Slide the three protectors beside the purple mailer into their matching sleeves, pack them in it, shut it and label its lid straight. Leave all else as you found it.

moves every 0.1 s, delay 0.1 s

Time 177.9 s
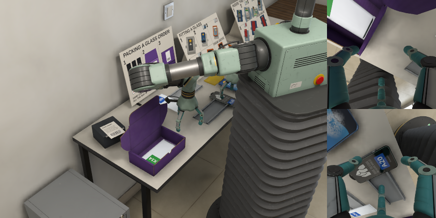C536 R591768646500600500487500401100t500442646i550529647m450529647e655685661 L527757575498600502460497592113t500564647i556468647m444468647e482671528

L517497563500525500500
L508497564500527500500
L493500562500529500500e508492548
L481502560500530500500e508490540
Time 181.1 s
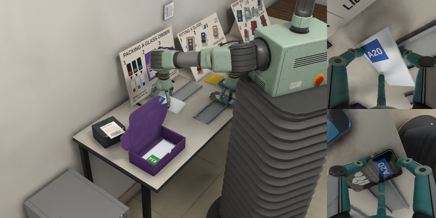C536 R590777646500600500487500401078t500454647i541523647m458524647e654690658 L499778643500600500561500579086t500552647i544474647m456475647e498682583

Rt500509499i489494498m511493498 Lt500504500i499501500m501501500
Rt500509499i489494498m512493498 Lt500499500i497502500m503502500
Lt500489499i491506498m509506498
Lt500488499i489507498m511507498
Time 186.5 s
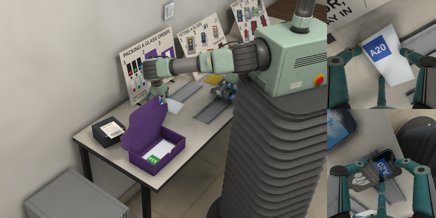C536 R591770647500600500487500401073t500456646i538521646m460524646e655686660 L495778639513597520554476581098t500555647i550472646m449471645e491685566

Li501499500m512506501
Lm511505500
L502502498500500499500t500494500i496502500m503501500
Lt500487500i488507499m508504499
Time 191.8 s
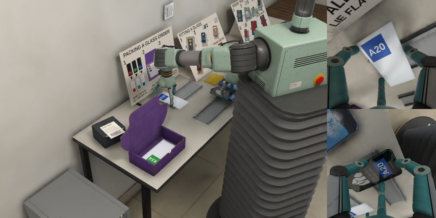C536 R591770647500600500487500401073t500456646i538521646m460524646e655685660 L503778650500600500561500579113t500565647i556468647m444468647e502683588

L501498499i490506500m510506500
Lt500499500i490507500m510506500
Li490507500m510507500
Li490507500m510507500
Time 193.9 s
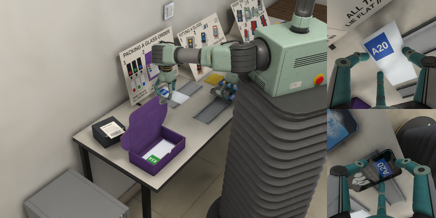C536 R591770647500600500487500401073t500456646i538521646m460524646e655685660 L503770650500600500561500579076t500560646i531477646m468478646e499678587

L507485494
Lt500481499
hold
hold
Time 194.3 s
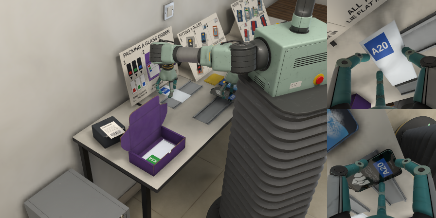C536 R591770647500600500487500401073t500456646i538521646m460524646e655685660 L504766648500600500561500579073t500560646i529477646m471477646e497675585

hold
R502478494500494500500 L511485493500490500500
R502456489500488500500 L520472487500481500500
R502438485500482500500 L527461482500474500500
R503435483500479500500 L528460480500472500500
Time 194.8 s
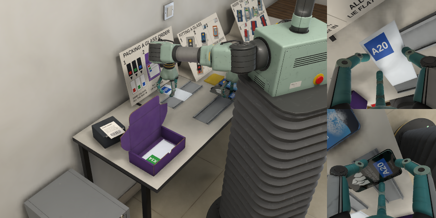C536 R591764645500600500492500400073t500456646i538521646m460524646e655682662 L507763647500600500554500584073t500560646i529477646m471477646e496673583

R501438483499476500500 L527463480499471500500
R497444485499476500500 L526466482499471500500
R484467488499482499500 L523469485499471500500
R474490492 L521472487500472500500
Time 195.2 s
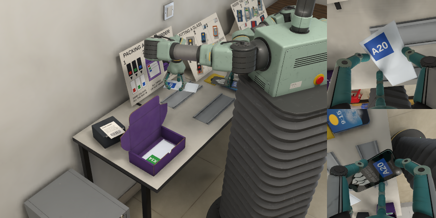C536 R591743640500600500519500402073t500456646i538521646m460524646e654666665 L516750641500600500523500597073t500560646i529477646m471477646e492667579

R476504494 L514481491500480500500
hold
hold
R502499500500500501500
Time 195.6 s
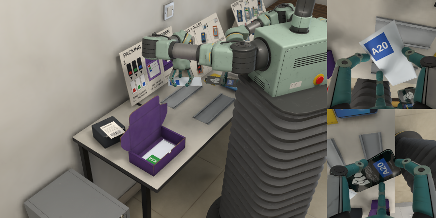C536 R583741638501600499527499404073t500456646i538521646m460524646e646664663 L521744637500600501497499600073t500560646i529477646m471477646e490665577

hold
L502498499
R501499499
R497500499
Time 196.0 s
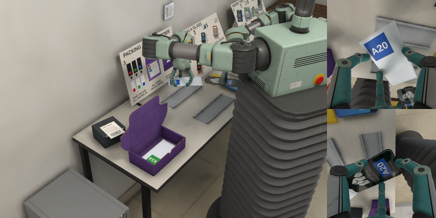C536 R583741638500600499527499404073t500456646i538521646m460524646e646664663 L521743638500600500497500600073t500560646i529477646m471477646e490664577

R492502498
R490503498
R491504498
R495504499
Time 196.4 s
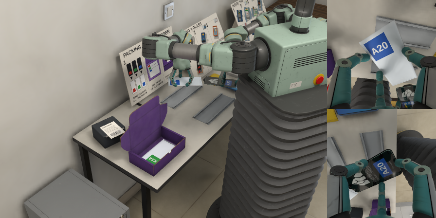C536 R581742638500600499527499404073t500456646i538521646m460524646e644665662 L521743637500600500497500600073t500560646i529477646m471477646e490664577

R499504499500501501500
R500502499
R499501499
R496500500
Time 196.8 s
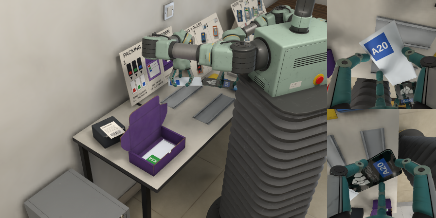C536 R579744637500600499526499404073t500456646i538521646m460524646e643667662 L521744637500600500497500600073t500560646i528477646m471477646e490664577

R495499499
R495499502500497499500
R496499506500491499500
R497499511501487499500
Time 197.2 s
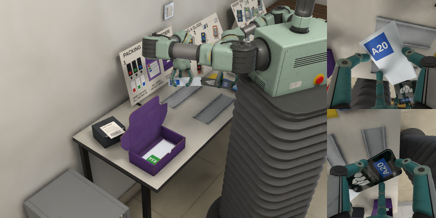C536 R577744637499600499527499404073t500456646i538521646m460524646e642667661 L521744637500600500497500600073t500560646i528477646m471477646e490664577

R498499511501486500500
R498499510501488500500
R496499508500489500500
R493499508500490500500
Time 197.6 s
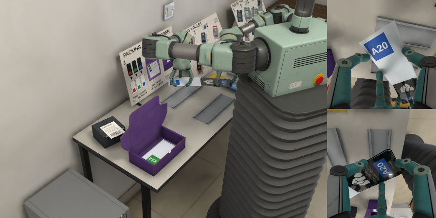C536 R576744641500600500541500409073t500456646i538521646m460524646e641665661 L521744637499600500497500600073t500559646i528477646m471477646e491664577

R490498508500491500500
R486498506500493500500
R481498504
R482499502
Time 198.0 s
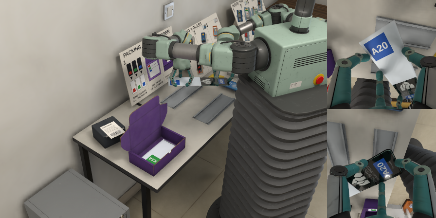C536 R572744644500600499550499414073t500456646i538521646m460524646e638664660 L521743637500600500497500600073t500559646i528477646m471477646e490664577

hold
hold
hold
hold
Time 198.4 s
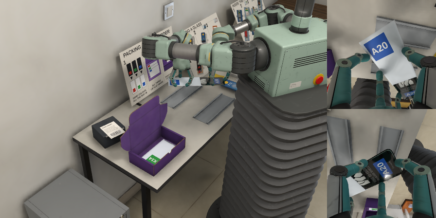C536 R567744645500600499552499414073t500456646i538521646m460524646e634664658 L521744637500600500497500600073t500559646i528477646m471477646e490664577

hold
R501499499
Rt500504499i494498499m507495499 L501498499500500499500
Rt500496500i503503500m499499500
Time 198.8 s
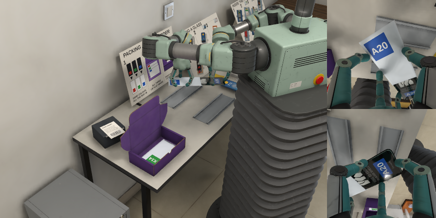C536 R567744645500600499552500414073t500456646i538521646m460524646e634664658 L521743637500600500497500600073t500559646i528477646m471477646e491664577

Rt500491500i508506500m494502500
Rt500489500i510507500m493503500
Rt500490500i508505500m492504500
Rt500497500i503502500
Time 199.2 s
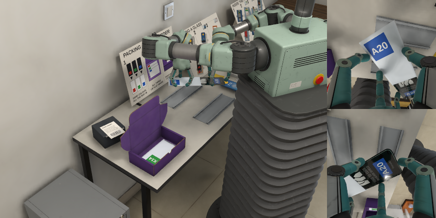C536 R567744645500600499552500414088t500447646i545526646m455526646e634664658 L521743637500600500497500600072t500559646i528477646m471477646e490664577

Rm498501500
R502498499500500501500
R505497499501499508500m501499500
R508497498501499516500
R508496498500499521500
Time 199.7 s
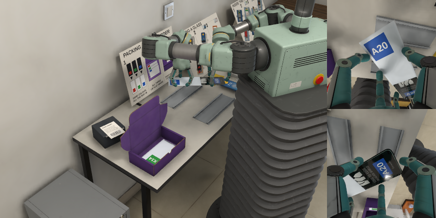C536 R567744645498600500552501414093t500445646i547527646m452528646e635665659 L521743637501600500497500600072t500559646i528477646m471477646e490664577

R505496499500502522500
R497496503500510516500
R489497507500520509500
R483497510500527503500
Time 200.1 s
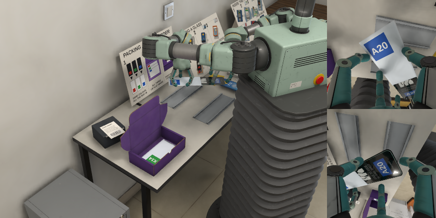C536 R568743645475597500548513413092t500446646i547527646m453527646e649670663 L522743637500600500497500600072t500559646i528477646m471477646e490665577

R481498511500530501500
R481498512500530500500
R482498512500530500500
R483498512500530500500
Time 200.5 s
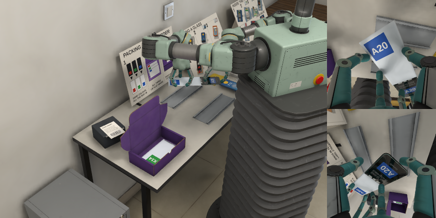C536 R562742649474596509517514402092t500446646i547527646m453527646e644673661 L521743637501600500497500600072t500559646i528477646m471477646e490665577

R483498512501531500500
R482498512501531500500
R481498511501530500500
R481498511500530500500
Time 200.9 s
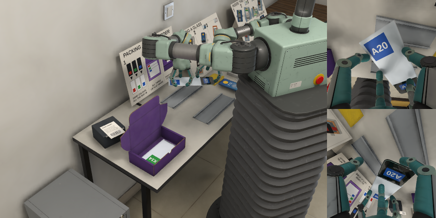C536 R555742654479596518481514403092t500446646i547527646m453527646e636674658 L521743637500600500497500600072t500559646i528477646m471477646e490665577

R482498511500528501500
R483497508500520501500
R484497504
R487498500501504500500
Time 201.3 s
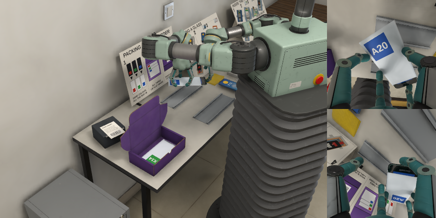C536 R549742658485596523451513414092t500446646i547527646m453527646e627674653 L521743637501600500497500600072t500559646i528477646m471477646e490665577

R490499499
R494499498
R499498499
R508497499
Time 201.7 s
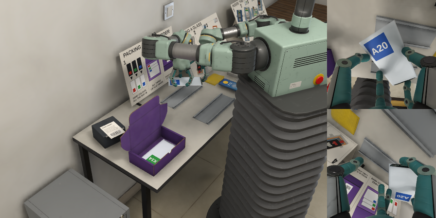C536 R544742658486596524448514416092t500446646i547527646m453527646e622674650 L521743637501600500497500600072t500559646i528477646m471477646e490664577

R516496500
R516496500
R511497500
hold
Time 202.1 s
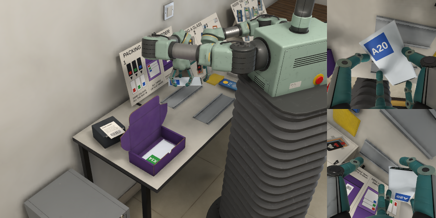C536 R547742658486596525448514416092t500446646i547527646m453527646e625674652 L521743637501600500497500600072t500559646i528477646m471477646e490664577

hold
hold
hold
hold
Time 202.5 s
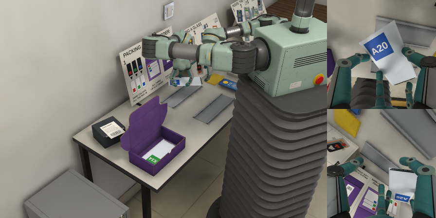C536 R548741658486596525448514416092t500446646i547527646m453527646e626674652 L521743637501600500497500600072t500559646i528477646m471477646e490665577

R509491501499497500500m501500500 L508495487500497496500
R517483503499495500500t500504500i495497500m506497500 L515492475500495492500
R523476504499494500500t500502500i498499500m502499500 L520490465501493487500
R524474503499493499500t500504500i495497500m505497500 L523491461502492485500
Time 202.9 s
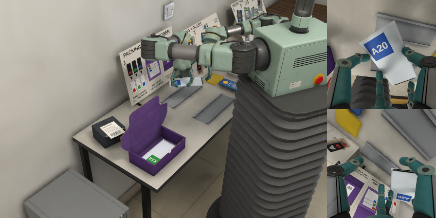C536 R550739659486596524450514414091t500446646i546527646m454526646e628672654 L523743634504600500494500600072t500559646i528477646m471477646e489665574

R524474504499493499500t500500501i501500500m499501500 L526495455503489481500
R524474504499493499500t500499500 L529499449503486479500
R524475505499493499500t500499500i502501500 L528507442503483484500
R524474504499492499500 L525513439502481492500
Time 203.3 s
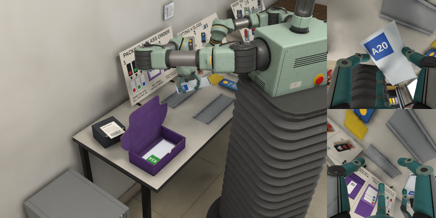C536 R558731660485596522457513411086t500448647i544525646m456525646e636666659 L532741620524597505483499598072t500559646i528477646m471477646e484669557

R524474505499492499500 L515520436500481501500
R525474504499492499500 L504522437498481506500
R524475505499492499500 L491523437495483511500
R524475505499491499500 L481522439493484515500
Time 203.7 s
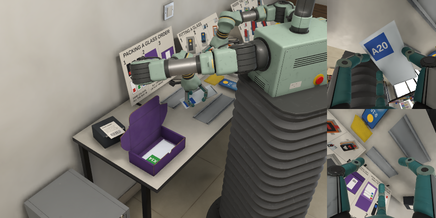C536 R565723662484597519466513407087t500448647i545526646m456526646e645660663 L538747599526596512461499592072t500559646i528477646m471477646e482672538

R523475505499491499500 L473519441492485517500
R524475505499491499500 L468516443491486516500
R524475504499491499500 L464513444492487513500
R524475504499491499500 L461510444494488509500
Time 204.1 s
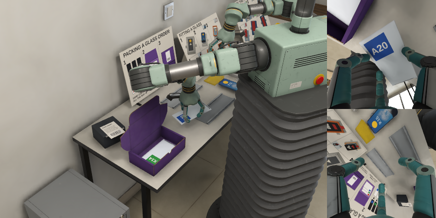C536 R573714664483597516476512404088t500448647i545526646m456526646e653654665 L529754579507600507445498584072t500559646i528477646m471477646e482671526

R524474504499490499500 L459507445497488506500
R524474504499490498500 L456503446499488503500
R524474505499489498500 L455499447500488501500
R524475505499489498500e513488500 L453495449500488501500e519461448
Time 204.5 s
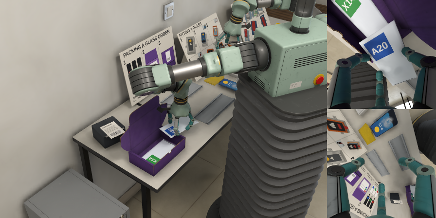C536 R581706665482598514487511401088t500448647i545526646m456526646e661648666 L515758560498600502434497575072t500559646i528477646m471477646e484662508

R524475505499489499500e522482499 L452490451500488501500e521463451
R523477504498489499500 L454486456501487501500e523467457
R517482504 L468487470e517479472
R510491501 L484492484e508488488
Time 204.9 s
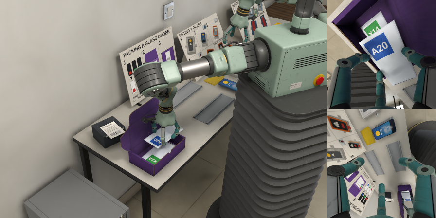C536 R588698667483598510500510401088t500448647i545526646m456526646e669642666 L499756543497600502424497565072t500559646i528477646m471477646e492649491

R504497500 Le502500497
hold
hold
hold
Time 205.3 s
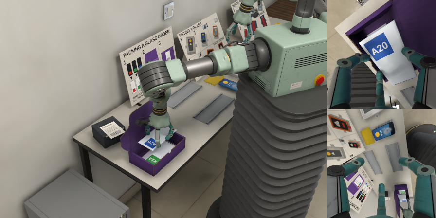C536 R591696668483598509504509401088t500448647i545526646m456526646e671641666 L494754539497600502421496562072t500559646i528477646m471477646e494646487

L502499499500499500500
L502502499
L501518498
L501537498
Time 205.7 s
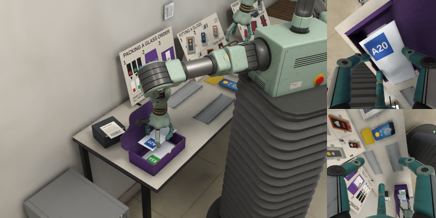C536 R590696668483598509504509401088t500448647i545526646m456526646e671640666 L494754539497600502421496561072t500559646i528477646m471477646e494646487

L501550498
L501551499
L501540499
L502527499
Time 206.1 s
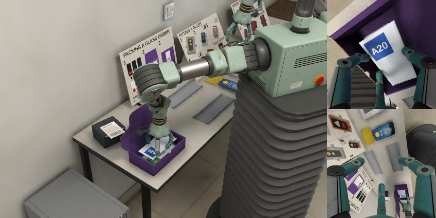C536 R590696668483598509504509401088t500448647i545526646m456526646e671640666 L494769539497600502421496561072t500559646i528477646m471477646e489654496

L502515499
L502508499i491509496m509509496
Lt500486500i498505499m502505499
Lt500495500i512497501m488497501
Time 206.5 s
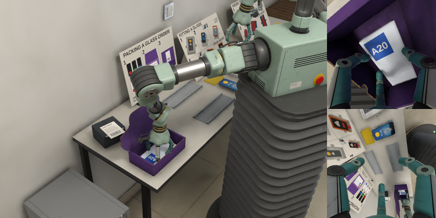C536 R590696668483598509504509401088t500448647i545526646m456526646e671640666 L494777539497600502421496561072t500559646i528477646m471477646e487658501

Lt500501500i524494501m476494501
Lt500502500i527493501m474493501
Li521494499m480494499
Li508497499m493497499
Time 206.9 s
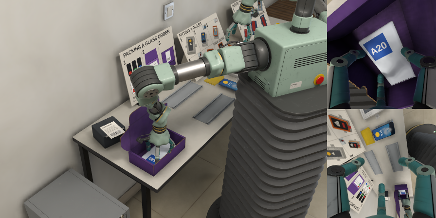C536 R590696668483598509504509401088t500448647i545526646m456526646e671640666 L494777539497600502421496561095t500559646i546472647m454472647e487658501

Li501500500
hold
L501497500m501501500
L501496500
L501495500
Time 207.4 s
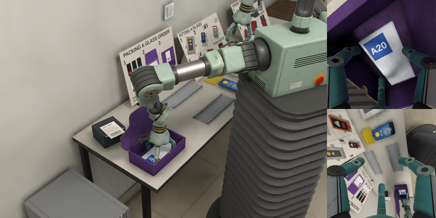C536 R590696668483598509504509401088t500448647i545526646m456526646e671640666 L494777539497600502421496561106t500560646i553470647m447469646e487658501

L502495499
hold
hold
hold
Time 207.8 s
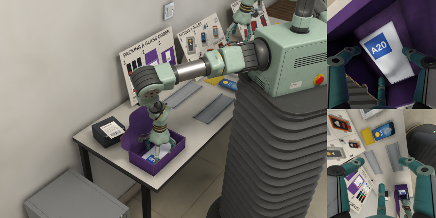C536 R590696668483598509504509401088t500448647i545526646m456526646e671640666 L494776539497600502421496561105t500560646i553470647m447470646e487658500

L501489500
L501478500
L501460500
L502446498501499500500t500496500i496502500m505502500
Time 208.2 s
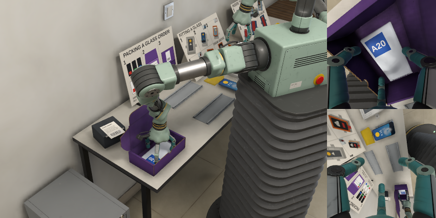C536 R590696668483598509504509400088t500448647i545526646m456526646e671640666 L494772539497600502421496561105t500560646i553470647m447470646e488656498

L506437496501498500500m506503500
L509434493501497500500i496502500
L511434491502496500500t500497500i496502500m505503500
L509434491502494499500i496502500e533465463
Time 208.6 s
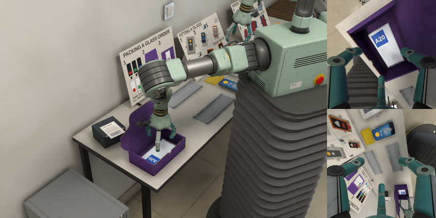C536 R591696667483598509504509401088t500448647i545526646m456526646e671640666 L496751538497600503419495559096t500557646i549472647m452472646e495645487

L506433493503493499500
L503433498503492499500t500497500
L500434507504491499500t500500501i498501500m502501500
L499438518504490499500t500496500i492504500m508504500
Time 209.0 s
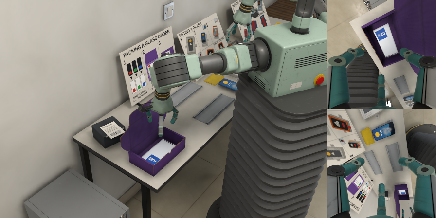C536 R591696668483598509504509400088t500448647i545526646m456526646e671641666 L497729536497600506415494552090t500554646i546474647m455474646e507633475

L499448533505490499500t500499500i497502500m502501500
L501459546505489499500t500498500i501500500m498499501
L504473557505490499500
L508484562504490499500i503498500m497498500
